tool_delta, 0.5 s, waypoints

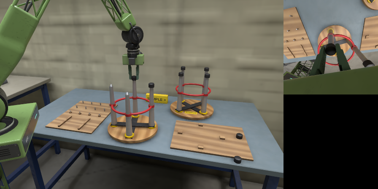R -50 331 1056, 0 100 0, 98 0 -18, 28. Base. Camera 584, -1 37 93, 100 2 0

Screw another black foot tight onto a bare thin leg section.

R500500499500500561515 B500500500
